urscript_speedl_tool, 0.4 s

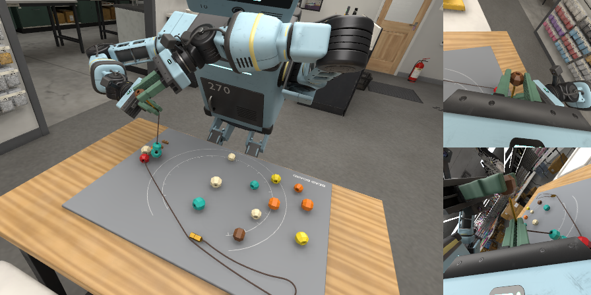R -150 314 622, 75 -1 -66, -51 64 -58, 4. L -178 254 587, -76 60 -27, -49 -24 84, 26. Base. Camera 475, 6 56 83, 99 -11 0

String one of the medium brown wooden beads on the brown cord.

speedl(in_tool([0.000, 0.000, 0.000, 0.00, 0.00, 0.00]), a=5) # right
rq_move(254) # right
speedl(in_tool([-0.043, 0.002, 0.001, 0.00, 0.00, 0.00]), a=5) # left
rq_move(255) # left
set_base([0.000, 0.000, 0.000])
